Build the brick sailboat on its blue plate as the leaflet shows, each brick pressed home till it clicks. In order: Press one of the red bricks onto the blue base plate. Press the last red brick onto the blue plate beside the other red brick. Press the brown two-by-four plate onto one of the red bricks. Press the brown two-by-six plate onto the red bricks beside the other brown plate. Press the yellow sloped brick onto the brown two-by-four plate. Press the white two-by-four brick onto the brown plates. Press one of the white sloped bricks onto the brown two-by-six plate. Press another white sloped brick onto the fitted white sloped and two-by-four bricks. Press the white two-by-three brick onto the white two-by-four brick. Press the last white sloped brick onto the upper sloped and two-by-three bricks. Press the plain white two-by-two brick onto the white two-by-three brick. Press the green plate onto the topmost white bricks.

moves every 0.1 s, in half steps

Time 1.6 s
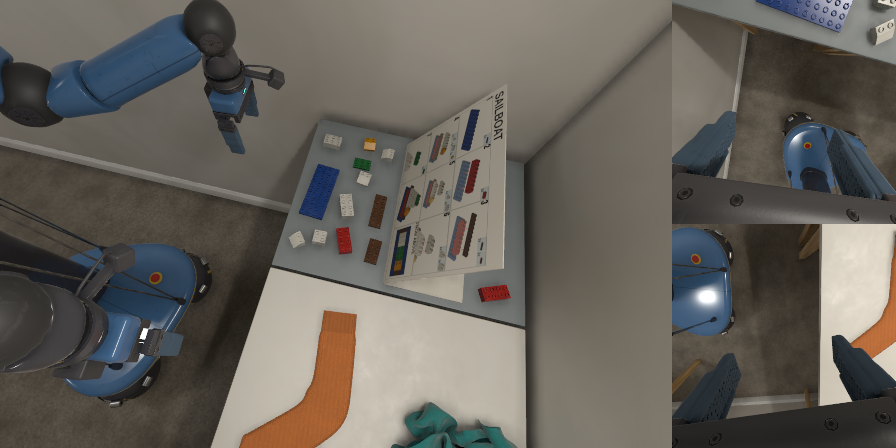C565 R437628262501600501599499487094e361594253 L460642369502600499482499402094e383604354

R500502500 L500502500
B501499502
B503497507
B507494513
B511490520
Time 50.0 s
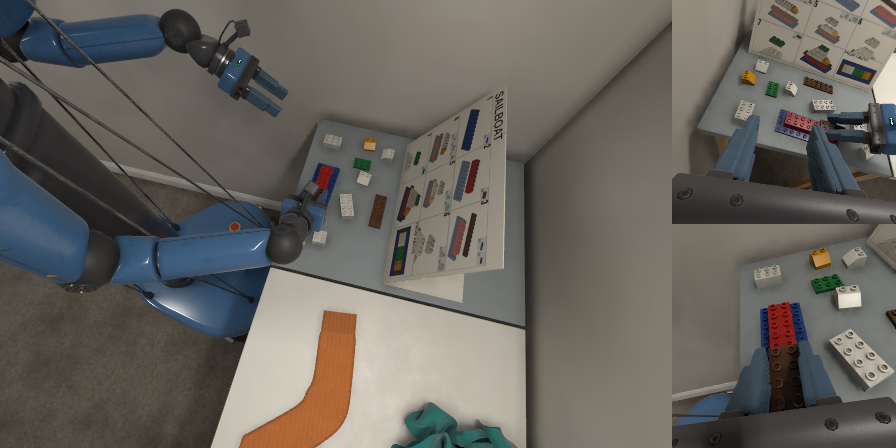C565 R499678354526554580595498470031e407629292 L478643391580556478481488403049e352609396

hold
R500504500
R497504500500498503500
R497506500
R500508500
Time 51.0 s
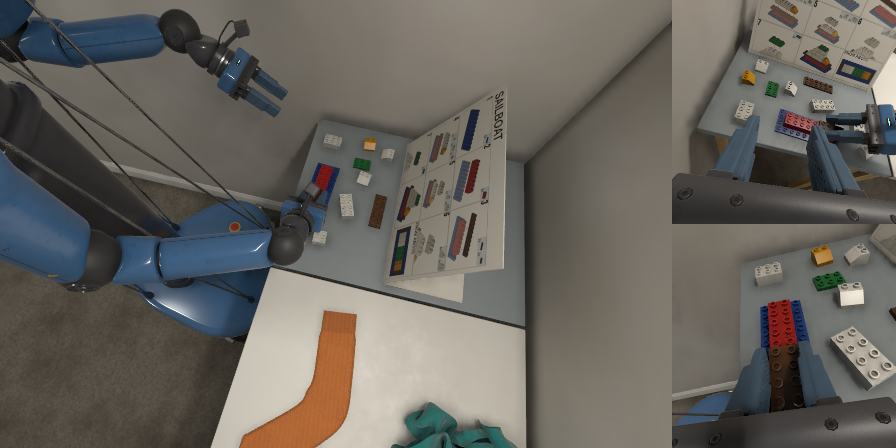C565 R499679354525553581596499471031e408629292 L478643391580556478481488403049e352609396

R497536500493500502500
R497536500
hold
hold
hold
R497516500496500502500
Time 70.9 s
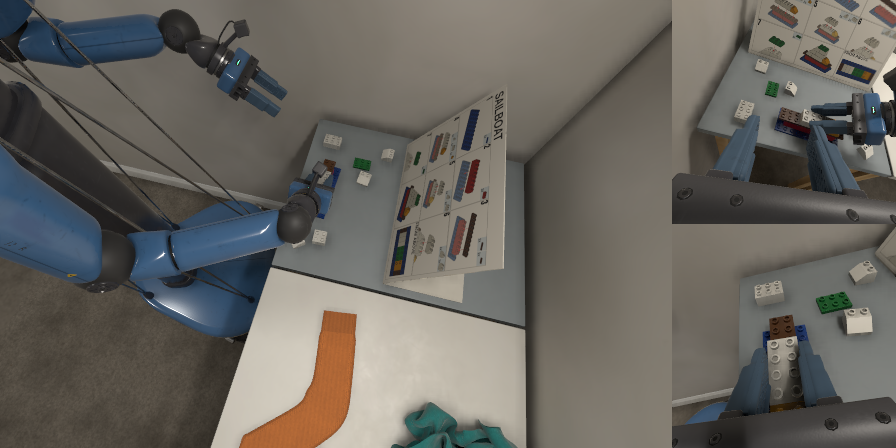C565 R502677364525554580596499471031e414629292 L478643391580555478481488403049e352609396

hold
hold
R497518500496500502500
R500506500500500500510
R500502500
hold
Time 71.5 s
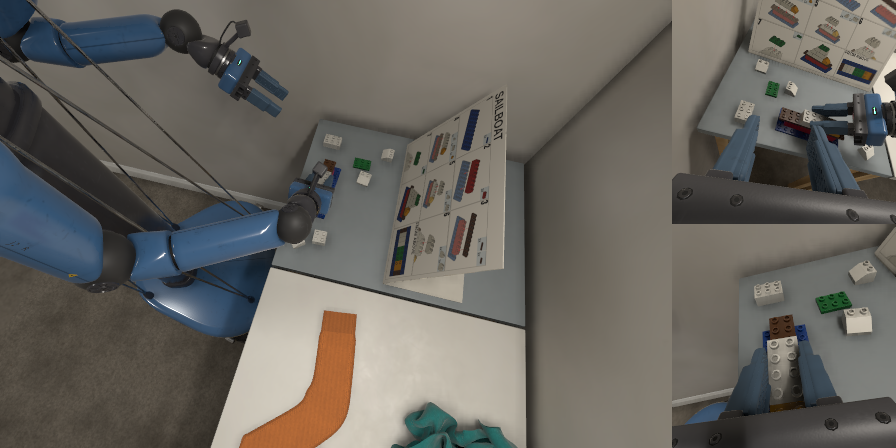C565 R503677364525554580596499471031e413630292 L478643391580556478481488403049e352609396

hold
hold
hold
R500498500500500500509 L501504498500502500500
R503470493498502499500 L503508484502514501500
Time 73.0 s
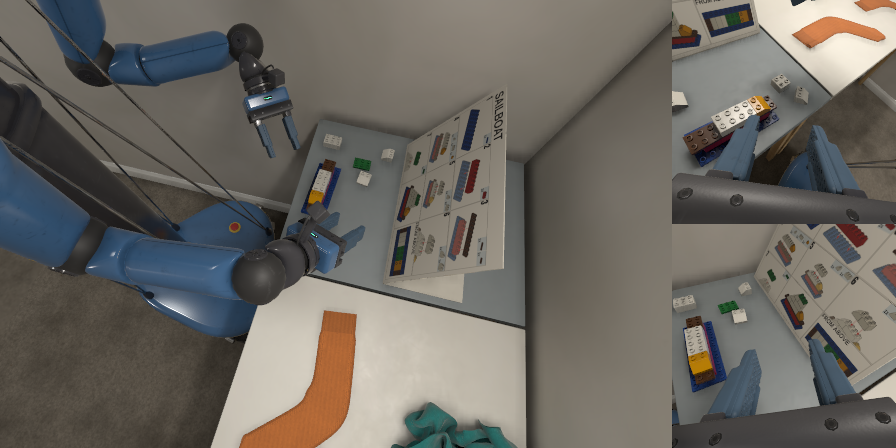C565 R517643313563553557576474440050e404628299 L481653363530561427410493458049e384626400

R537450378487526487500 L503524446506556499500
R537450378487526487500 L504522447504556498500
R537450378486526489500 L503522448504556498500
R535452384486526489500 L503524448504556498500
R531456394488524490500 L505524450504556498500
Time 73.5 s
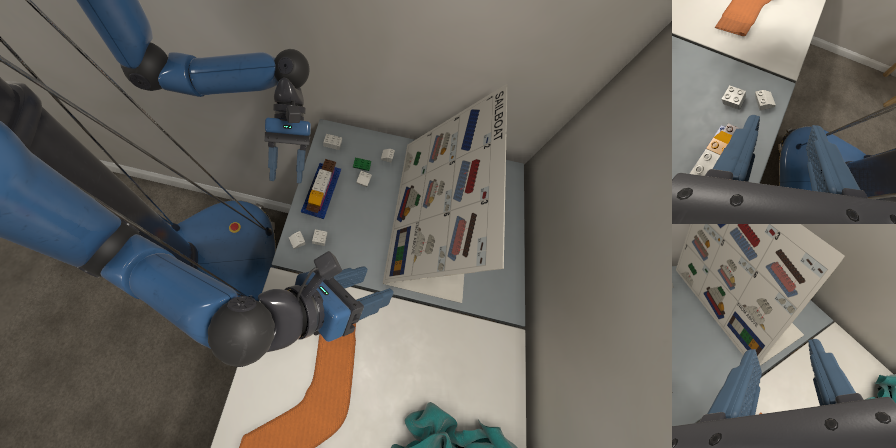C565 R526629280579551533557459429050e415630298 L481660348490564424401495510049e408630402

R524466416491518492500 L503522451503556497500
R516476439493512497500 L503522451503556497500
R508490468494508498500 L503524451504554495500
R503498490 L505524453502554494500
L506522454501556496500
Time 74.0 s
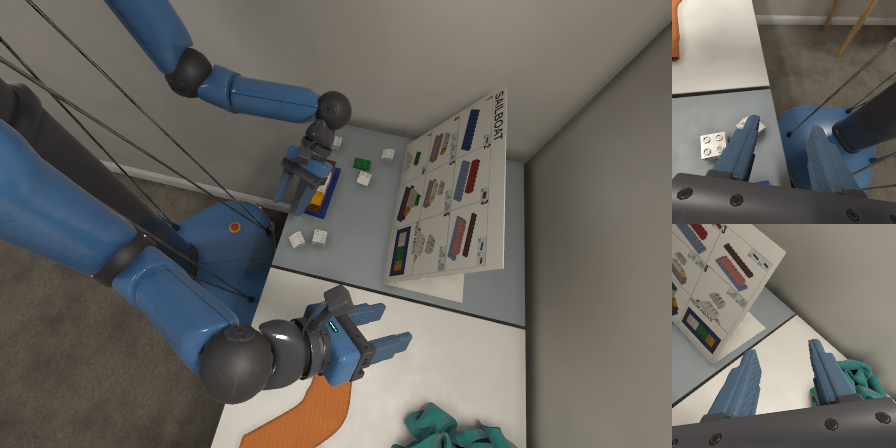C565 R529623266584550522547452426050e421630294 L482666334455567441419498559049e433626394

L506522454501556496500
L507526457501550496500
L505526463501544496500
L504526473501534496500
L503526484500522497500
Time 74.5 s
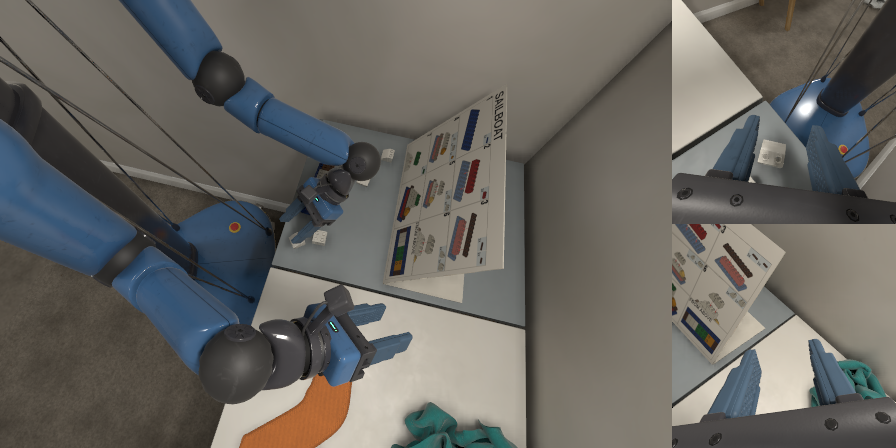C565 R529623266584550522547452426050e421630294 L484672323436569467453500588049e452616379

L499518494
L498506499501502498500
L500502500
hold
L500506500
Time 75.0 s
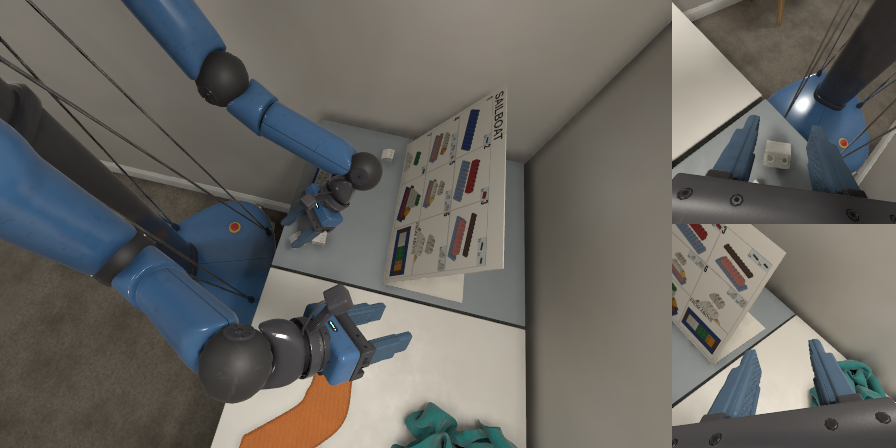C565 R529623267584550522547452426050e421630294 L484674322435570470458500591049e454614377

L503520500
L503536500
L502540501498500499500
L499538502
L500530500
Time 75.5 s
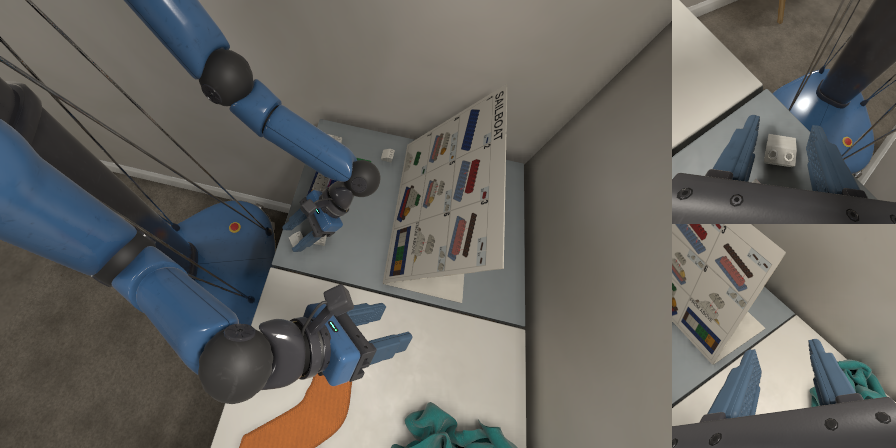C565 R529623267584550522547452426050e421630294 L484682322435569469457500590049e457612376

L500522500500500500460
L500514500500500500460
L500506500500498500460
L500502500500500500460
L499502502500500500469
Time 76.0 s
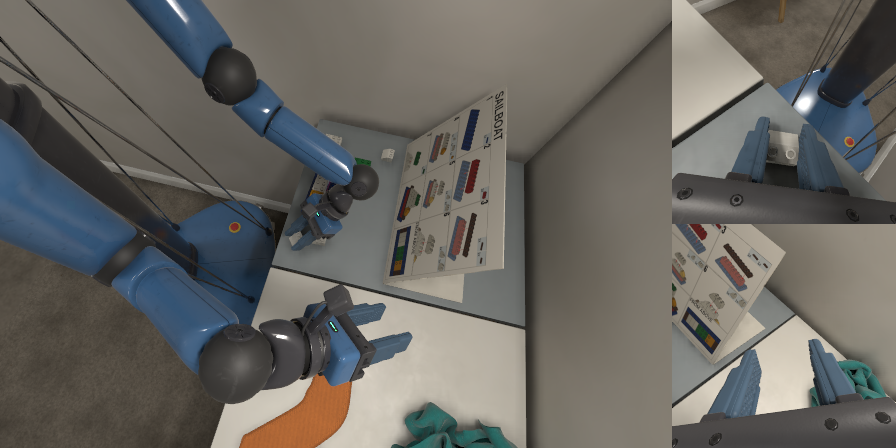C565 R529623267584550522547452426050e421630294 L484685322435569469457500590030e458611375

hold
L500496500
L504474495500506497500
L505452491501514493500
L508456483500530487500
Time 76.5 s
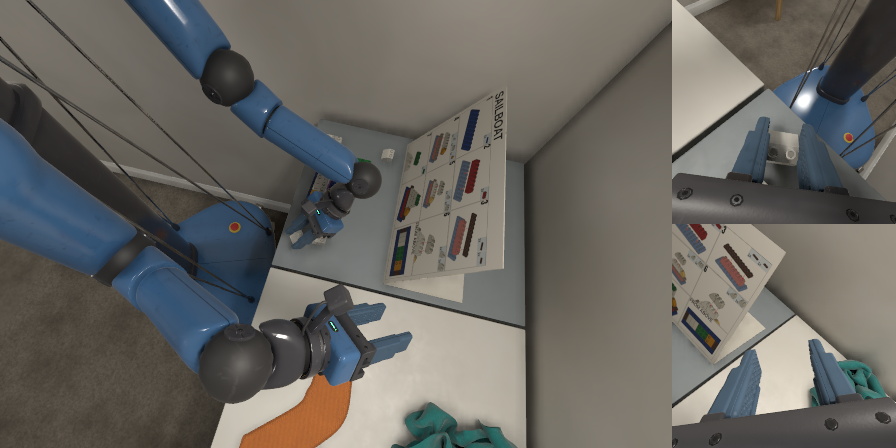C565 R529623267584550522547452426050e421630294 L485679321436571472462502592030e456612375

L514472480499544482500
L521482484499550479500
L523488493501552480500
L528492507501554483500
L533494519501554486500
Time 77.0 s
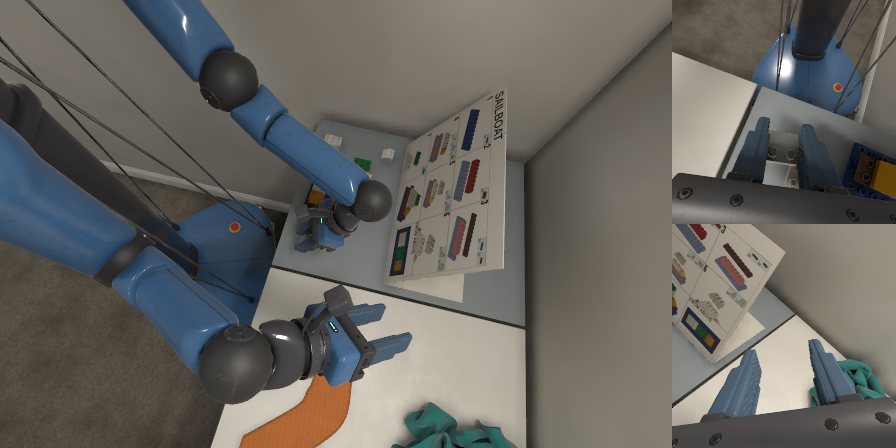C565 R529623266584550522547452426050e421630294 L490674318442581497503505600030e462603364

L538494533502554488500
L542496544503556490500
L544498551505556491500
L546498555506556492500
L546498558508556493500
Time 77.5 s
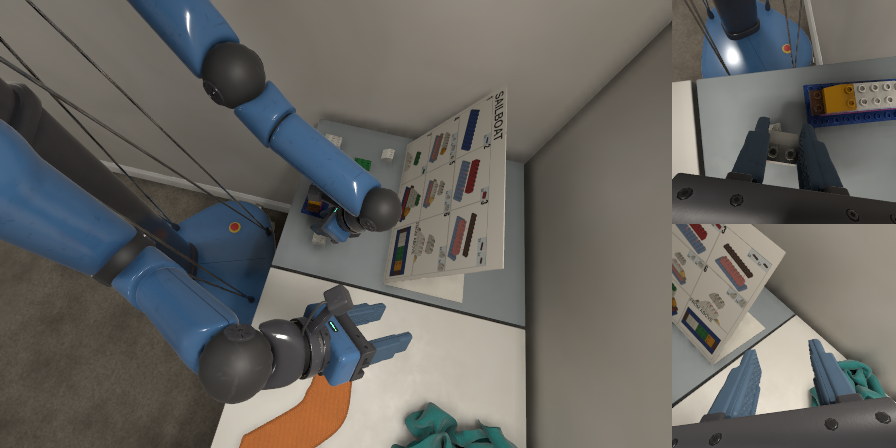C565 R529623267584550522547452426050e421630294 L501672329456586527553500585030e466596359

L546498558511556493500
L544496556512554492500
L544496554513554493500
L539494550515554491500
L532492546515554491500
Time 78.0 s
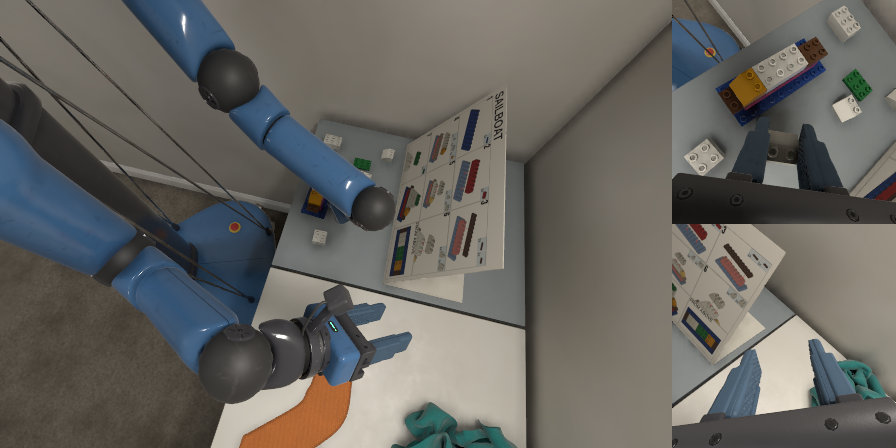C565 R529623267584550522547452426050e421630294 L514670344483584552588489547030e461602361

L519488546518554491500
L508486550518554494500
L487486564520552501500
L468488577519550508500
L458496584519542518500
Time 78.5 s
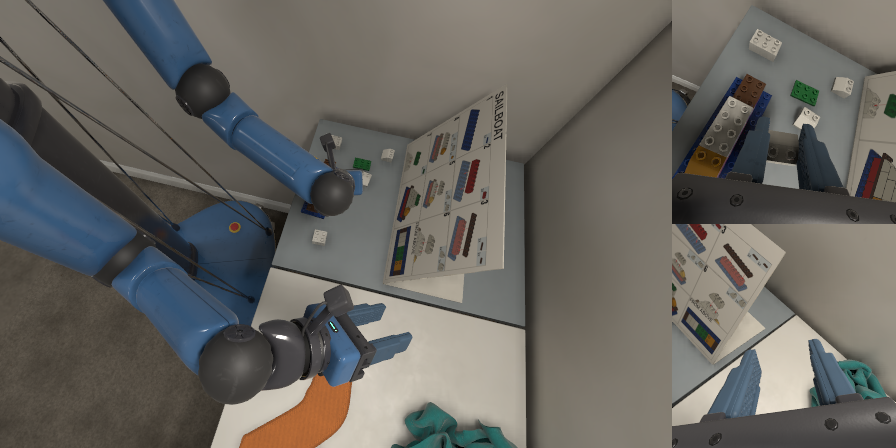C565 R529623266584550522547452426050e421630294 L515666361518574565598484491030e442619374

L453504583518534522500
L463516562515522520500
L477526538509514515500
L489520517
hold
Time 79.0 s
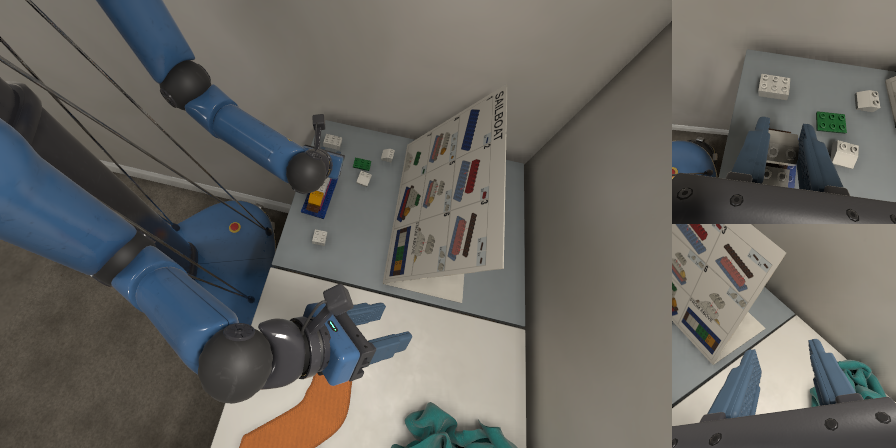C565 R529623267584550522547452426050e421630294 L507669376521570569596500471030e431626385

hold
hold
L500512500
L498524499
L498528499
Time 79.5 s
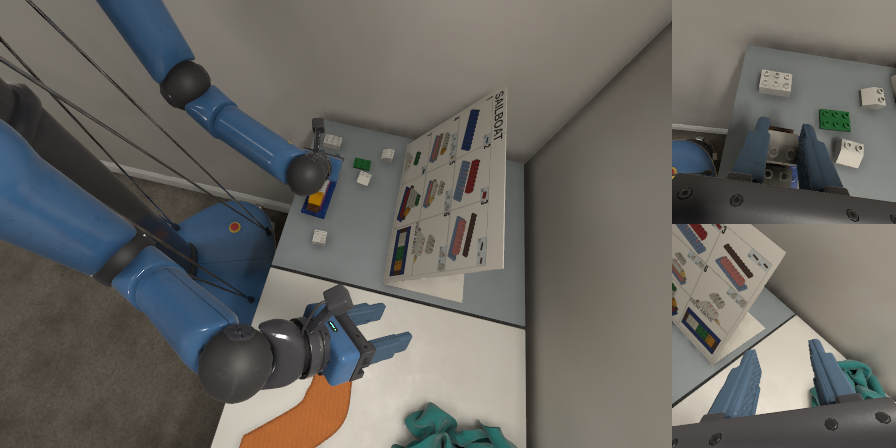C565 R529623267584550522547452426050e421630294 L506672376521570569596500471030e431625385

L498524499
L500518497
L500512497
L500508497
L498508499
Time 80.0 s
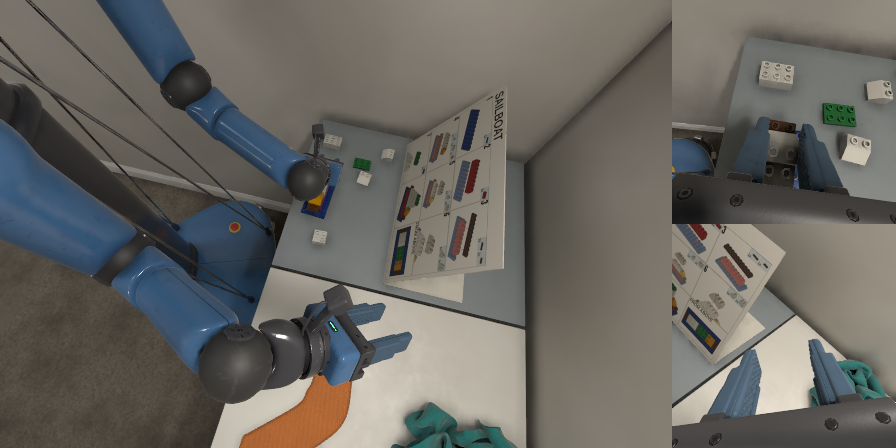C565 R529623267584550522547452426050e421630294 L506676375521570569596500471030e432625384

L499510502
L499512502
L497520503
L497526503
L496532505496500502500
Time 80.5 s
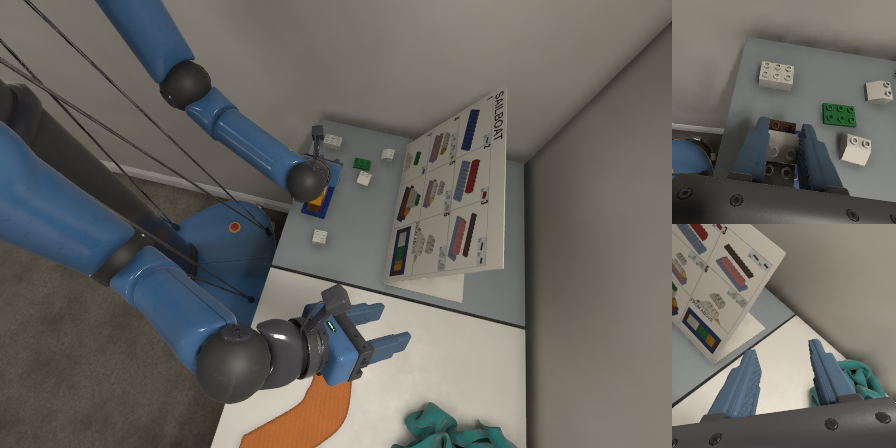C565 R529623267584549522547452426050e421630294 L506676375521569569596500471030e432625383

L495536506
L495538506
hold
hold
L499516504497500503500
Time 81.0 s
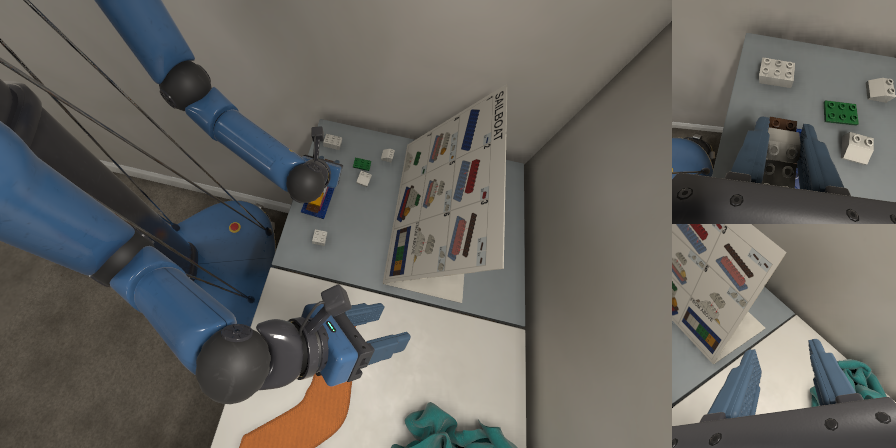C565 R529623266584549522547452426050e421630294 L506677375521570569596500471031e432625384

L500496503501498498500
L502490501
L500490500501500498500
hold
hold
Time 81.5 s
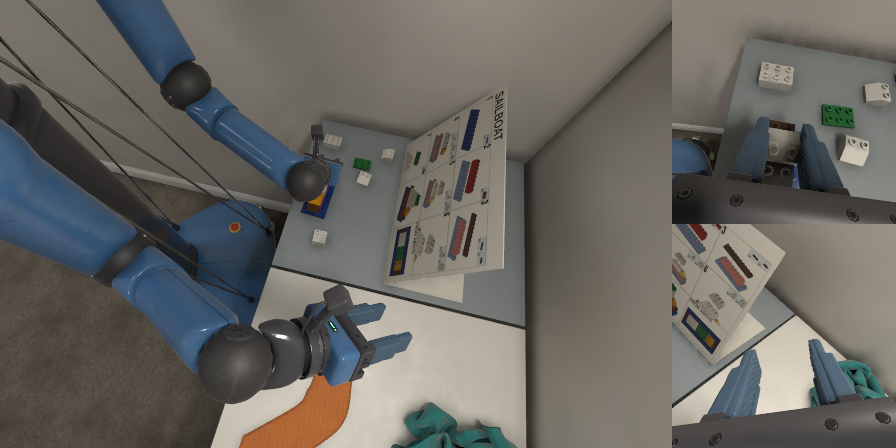C565 R529623267584550522547452426050e421630294 L506675375521569569596499472031e432625384

L500502500
hold
hold
hold
L497506500499500502500
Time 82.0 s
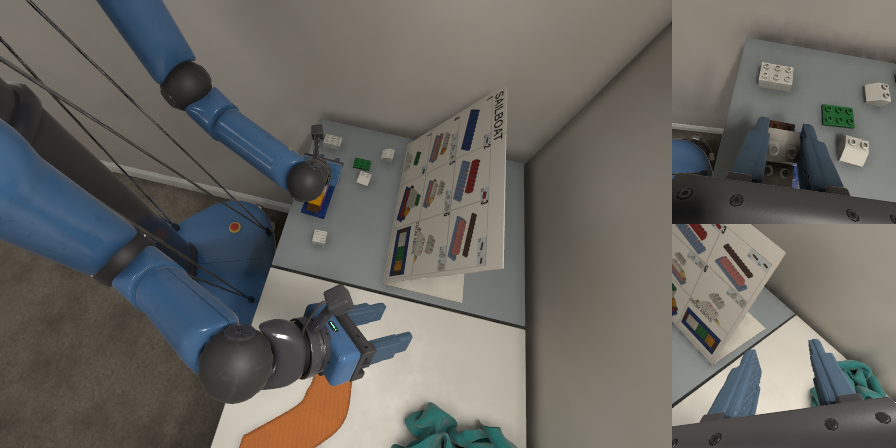C565 R529623267584550522547452426050e421630294 L506675375521569569596499472031e432625384

L497508500499502502500
L500508500500502503500
L501508498
L500508500
L498510499
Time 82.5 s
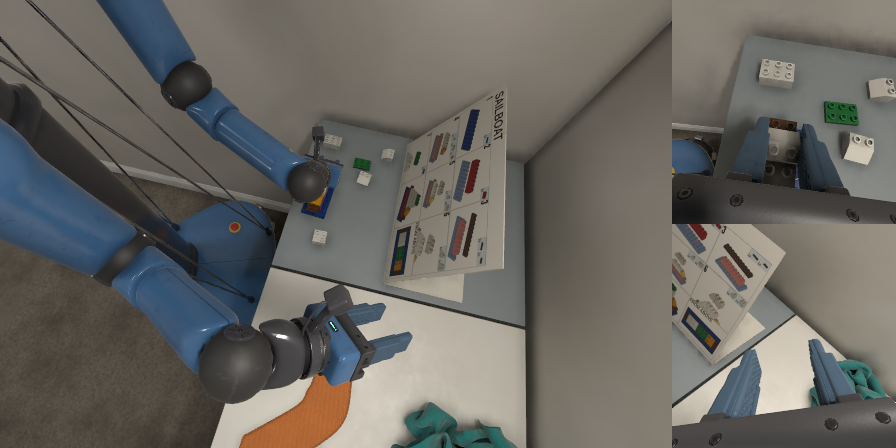C565 R529623267584550522547452426050e421630294 L506677375521569569596501471031e432625384

L497510500
L499510502498500499500
L499516502497500500500
L497522503
L496526505497500503500
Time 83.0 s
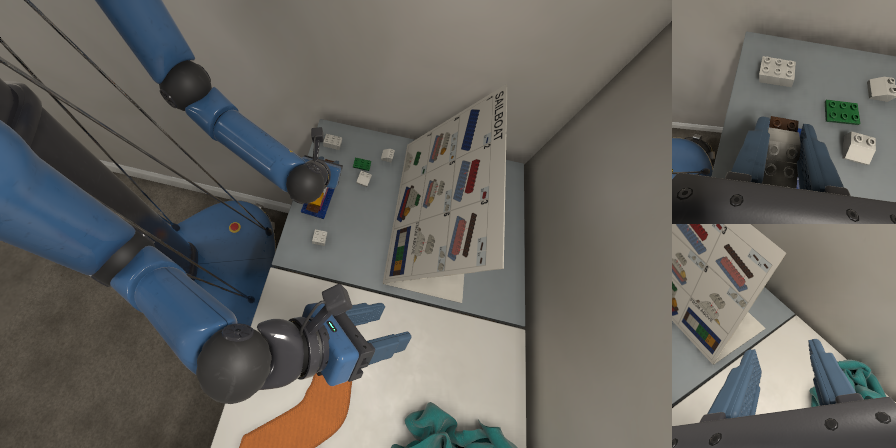C565 R529623267584549522547452426050e421630294 L506678375521570569596499471031e432625384

L496530505
L496530505
L496530505
hold
hold
L497516503499500502500
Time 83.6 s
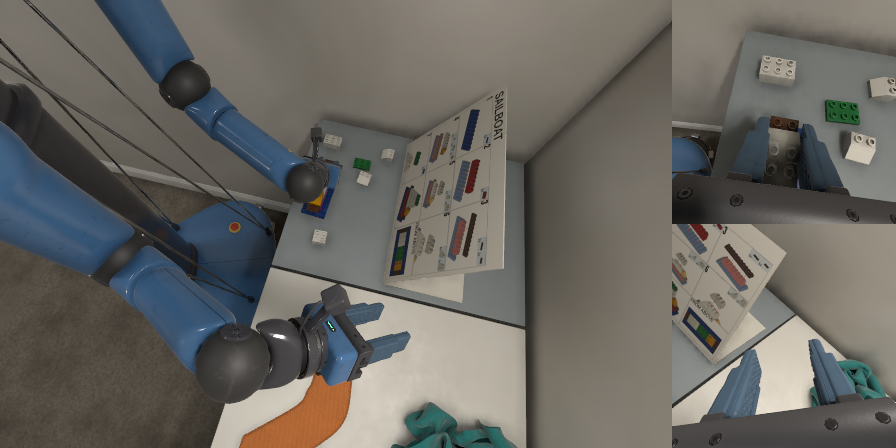C565 R529623267584549522547452426050e421630294 L506678375522570568596498471031e432625384

L500506500500500500510
L500502500
hold
hold
L500496500500500500509
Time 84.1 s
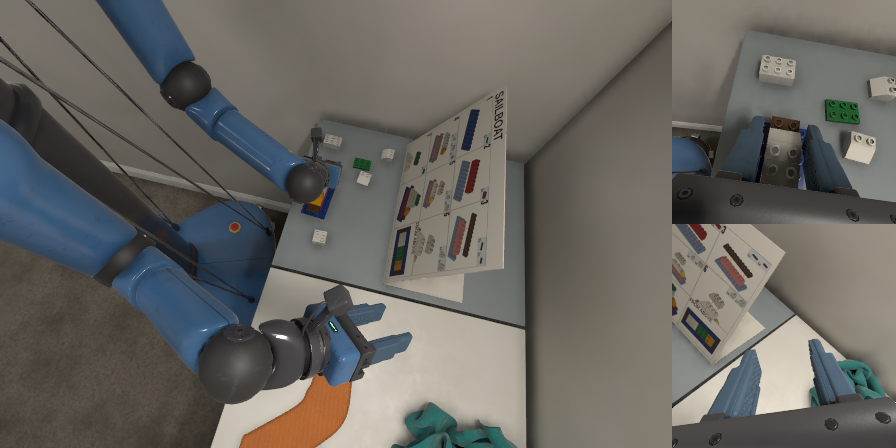C565 R529623266584550522547452426050e421630294 L506678375522570568596499471041e432625384

L500466500
L508440499
L542448493500504500500
L578476489502510501500
L595514487503512503500
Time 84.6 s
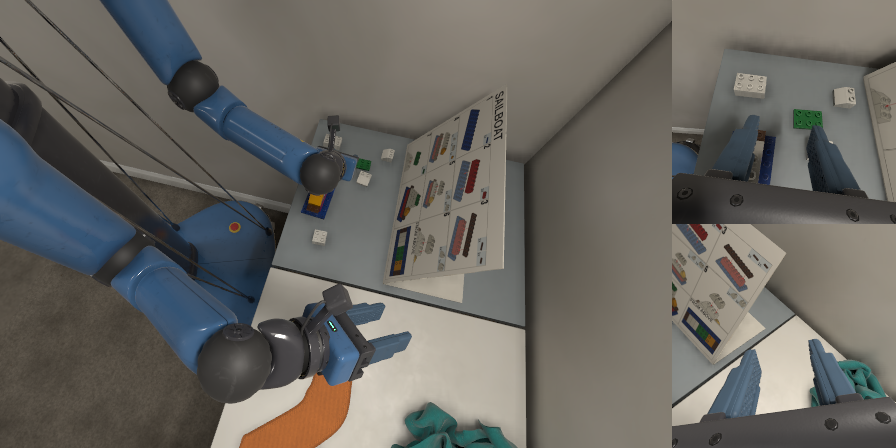C565 R529623267584550522547452426050e421630294 L515668374524570568595499467050e437623381

L595544484502512501500
L571554488500510500500
L542548493
L518528497
L504510498497502500500
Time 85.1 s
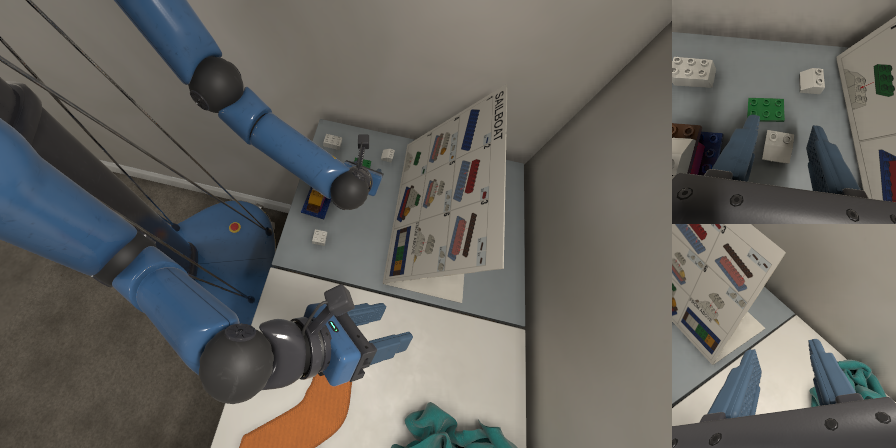C565 R529623267584550522547452426050e421630294 L531678371528569567592500462050e451615374

hold
L499502502500502500500
hold
L500506500
L498520499
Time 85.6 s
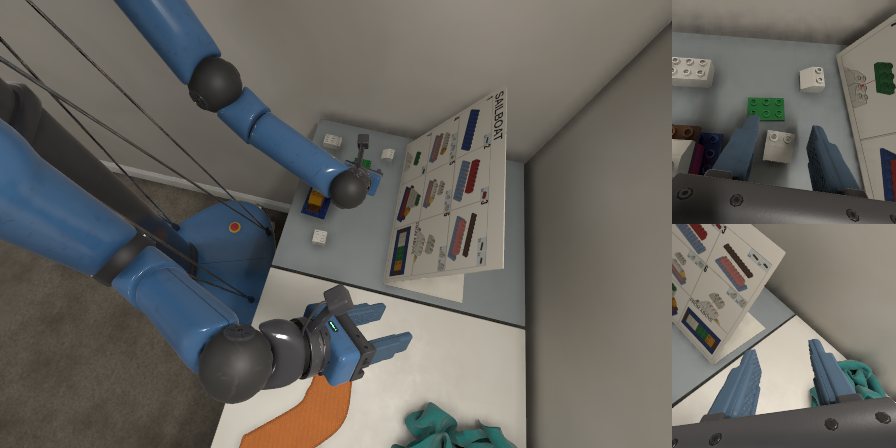C565 R529623267584550522547452426050e421630294 L531678371528569566592500460050e451615374

L497534500
L497534500
L500524500500500500460
L501514498500500500460
L500506500500500500460
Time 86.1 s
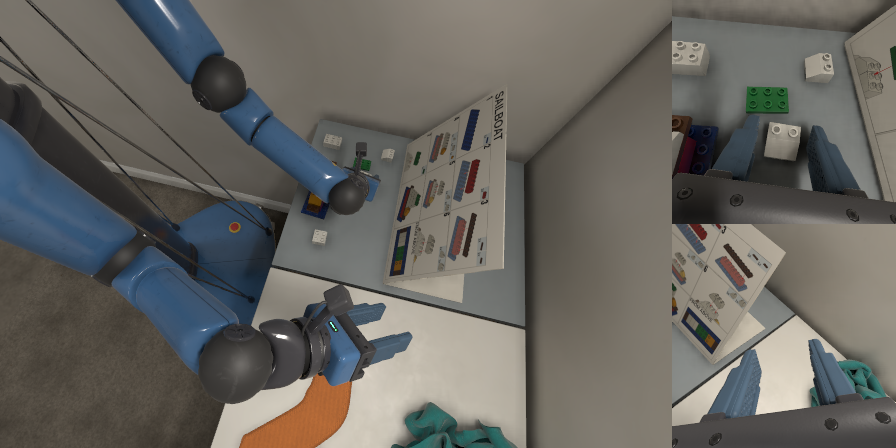C565 R529623267584550522547452426050e421630294 L531685371528569566592500461050e453613373

hold
L500502500500500500460
L500502500500500500467
L500498500498498499500
L497478500496492499500
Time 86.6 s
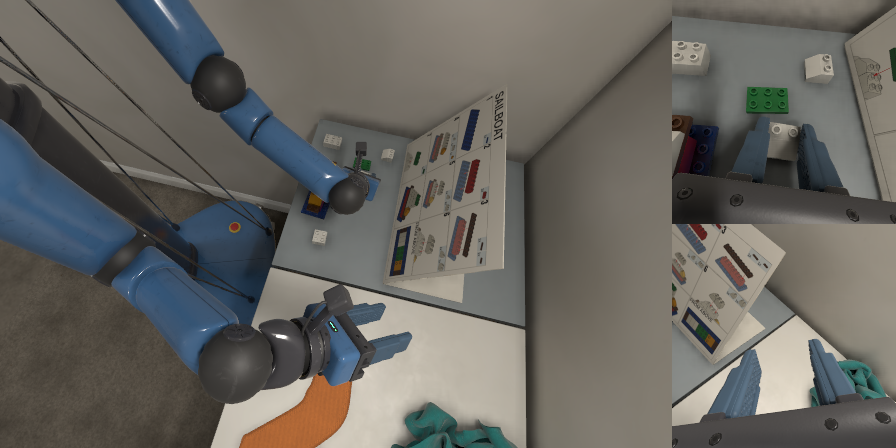C565 R529623267584550522547452426050e421630294 L531684371528569566592500461030e453613373

L494458501491482498500
L488464498487466497500
L485480496483452496500
L484490495483444496500
L482494493483442496500
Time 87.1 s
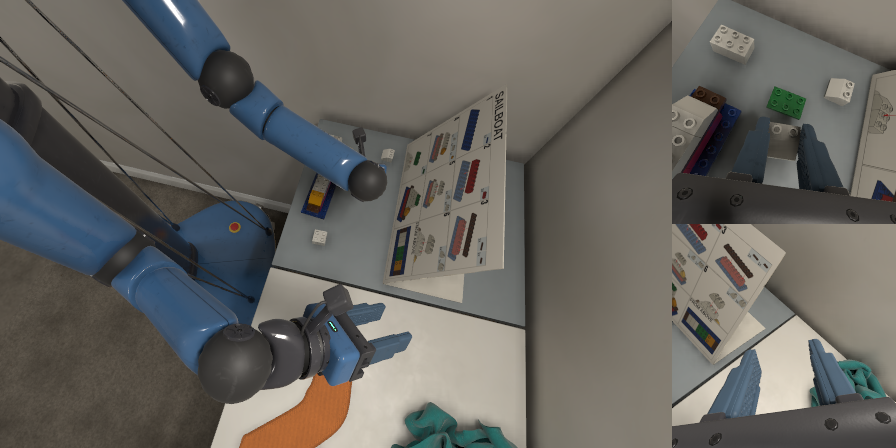C565 R529623267584550522547452426050e421630294 L527676370504578562600493501030e457611373

L481496492487442497500
L479496494488442498500
L479494494490440500500
L480496496493440502500
L481498495493442502500
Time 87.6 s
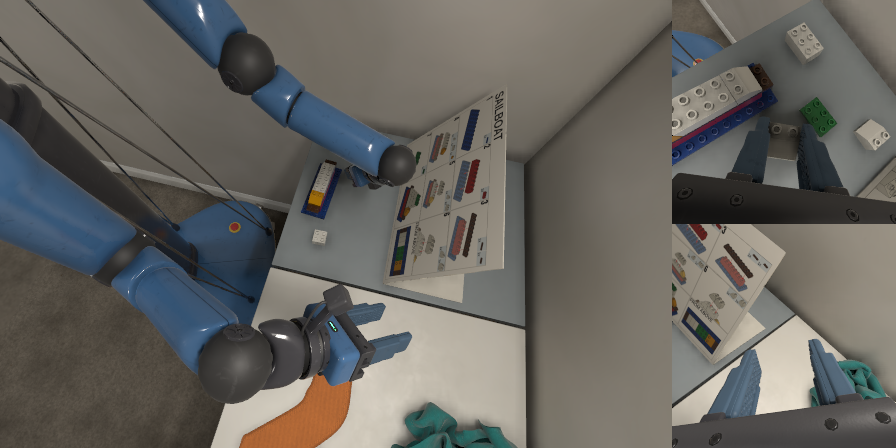C565 R529623267584550522547452426050e421630294 L522675368473583548583495555030e468602373

L481500495493442502500
L484502495493440502500
L486504492490440502500
L490506487489442501500
L495504481488442498500
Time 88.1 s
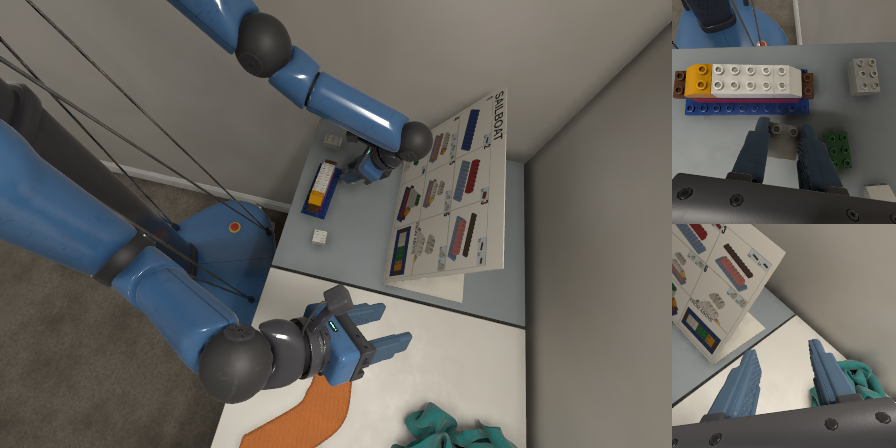C565 R529623267584550522547452426050e421630294 L518675365452586519541502591030e476597378

L500500477486442499500
L502498476486442499500
L503494477486442502500
L504490480485442503500
L503486484485442503500
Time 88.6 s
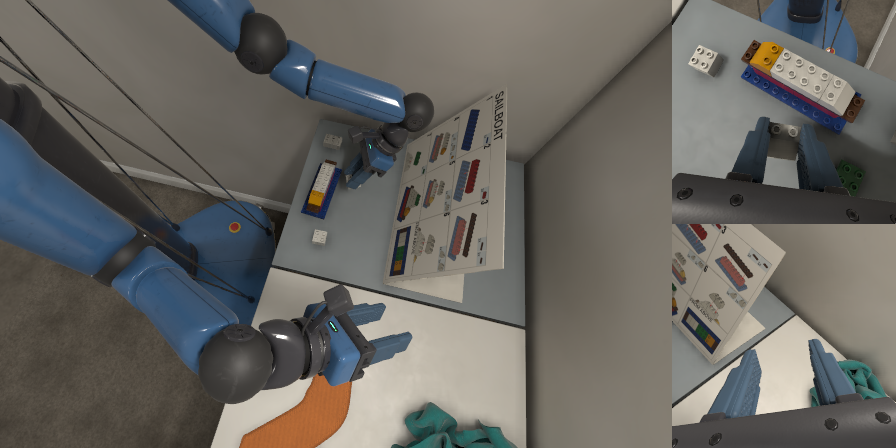C565 R529623267584550522547452426050e421630294 L519673359452585480487515598030e473603387

L499484489486442504500
L493482497488444508500
L487482503490444512500
L481484508492442517500
L473488514493444518500
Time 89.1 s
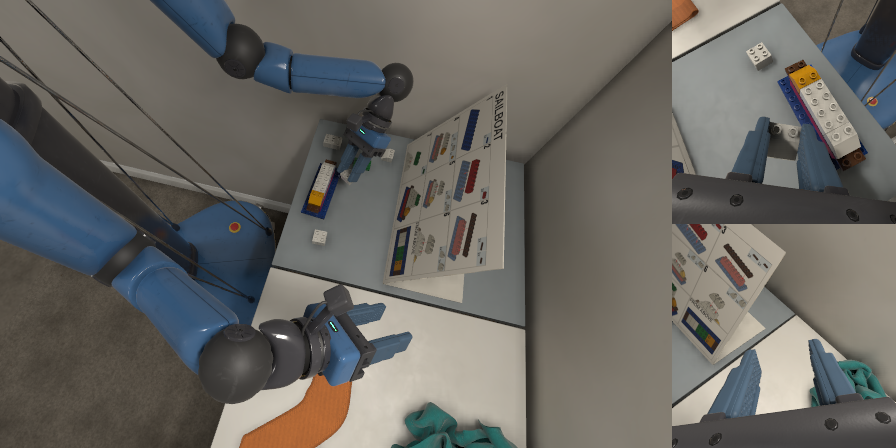C565 R529623267584550522547452426050e421630294 L516668360463578449436519574030e460614396

L466492519496444520500
L461496523497446523500
L458500523497450523500
L461504520500456523500
L469514513501466518500
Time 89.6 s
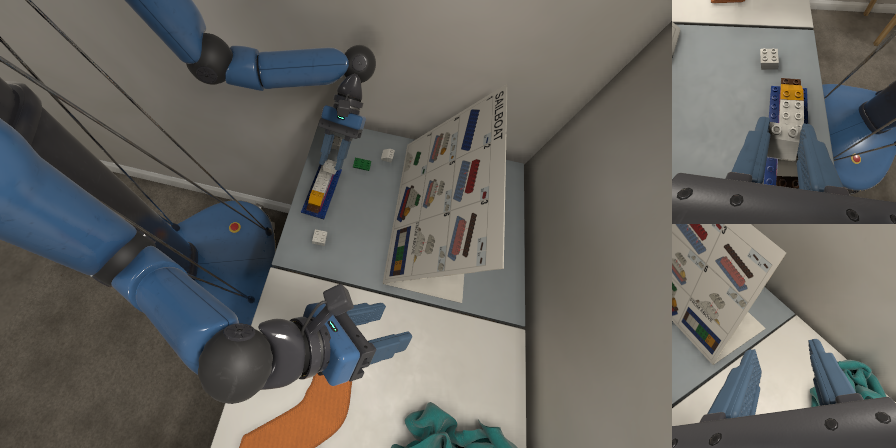C565 R529623267584550522547452426050e421630294 L506667365477571433407504537030e441624402

L480520509498478512500
L491516505
L497508500500498503500
hold
hold
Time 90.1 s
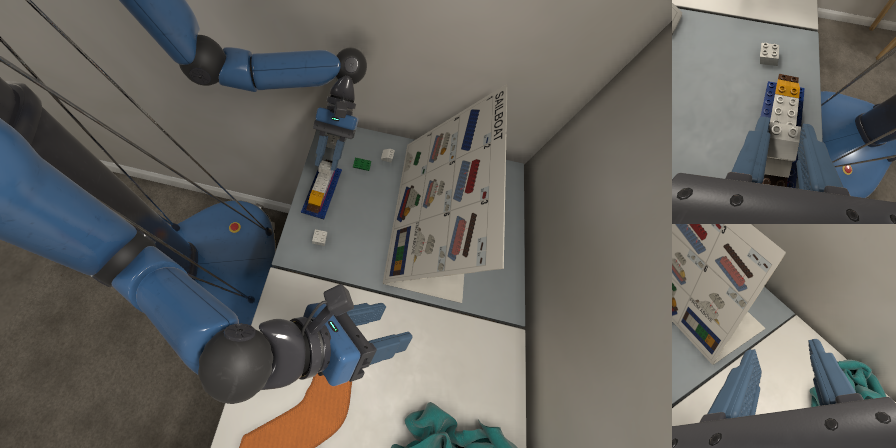C565 R529623267584550522547452426050e421630294 L504669366478569431405500530030e437626403

L500506500
L500510500
L500512500
L500510500
L498508499501500498500
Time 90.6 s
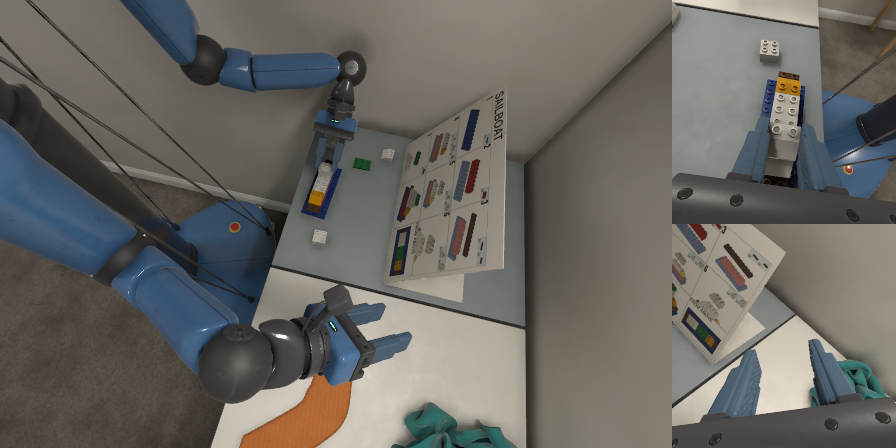C565 R529623267584550522547452426050e421630294 L504671366478569431405500530030e437626403

L498510499
L498516499
L497522497503500500500
L497524497
L494528498
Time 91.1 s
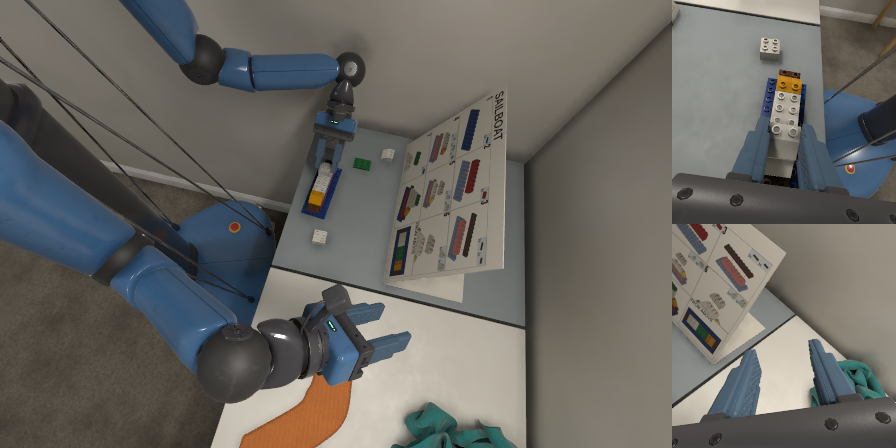C565 R529623267584549522547452426050e421630294 L504672366479570431405501530030e437625403

hold
L494528498504500501500
hold
hold
L498516499503500500500
L500506500500500500510
